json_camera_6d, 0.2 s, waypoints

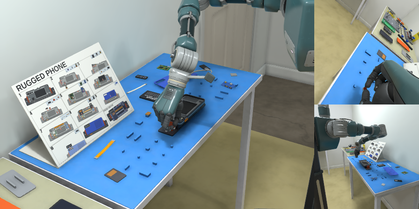R 48 77 1334, 5 84 54, -58 47 -67, 0, tips 18 35 106, 19 55 108, 7 44 64, -10 41 57, -22 41 52. Base. Camera 799, -3 -86 -50
{"arm": {"position": [0.048, 0.077, 1.334], "rotation": [0.814, 0.277, -0.510, -0.578, 0.470, -0.667], "gripper": 0.000, "thumb": [0.018, 0.035, 0.106], "index": [0.019, 0.055, 0.108], "middle": [0.007, 0.044, 0.064], "ring": [-0.010, 0.041, 0.057], "little": [-0.022, 0.041, 0.052]}, "base": [0.000, 0.000, 0.000]}

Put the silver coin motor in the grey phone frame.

{"arm": {"position": [0.088, 0.027, 1.396], "rotation": [0.809, 0.272, -0.521, -0.584, 0.470, -0.662], "gripper": 0.000, "thumb": [0.018, 0.041, 0.103], "index": [0.020, 0.049, 0.105], "middle": [0.007, 0.045, 0.062], "ring": [-0.010, 0.043, 0.056], "little": [-0.021, 0.041, 0.052]}, "base": [0.000, -0.001, 0.000]}
